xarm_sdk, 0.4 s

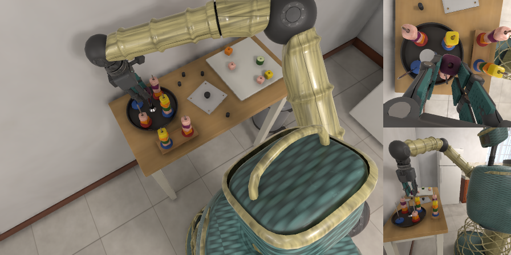R 575 276 208, 3 -22 -97, -99 -14 0, 30. Base. Camera 50 148 905, 44 -3 -90, -19 -98 -6
arm.set_servo_cartesian([574.6, 276.0, 208.1, 179.8, -13.0, -81.8])
arm.set_gripper_position(225)
base.move(0.0, 0.0, 0.0)

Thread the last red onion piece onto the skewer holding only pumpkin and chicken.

arm.set_servo_cartesian([556.0, 319.8, 198.2, 179.9, -12.7, -81.8])
arm.set_gripper_position(215)
